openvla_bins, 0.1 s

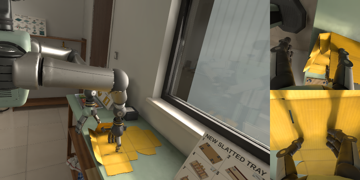R -123 338 1015, -15 94 32, -40 -35 85, 65, tips 0 -42 145, 23 42 146, 0 41 146, -23 41 146. L -291 244 1051, -7 99 16, 78 -4 62, 126, tips 0 78 144, 23 -74 146, 0 -74 147, -23 -74 147. Base. Camera 669, 15 -94 -31

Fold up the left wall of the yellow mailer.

128 128 128 128 128 128 152 128 128 128 128 128 128 128 129 128 128 128 128 125 111 136 125 128 126 254 128 127 128 128 128 128 128 128 128 128 128 128 128 128 128
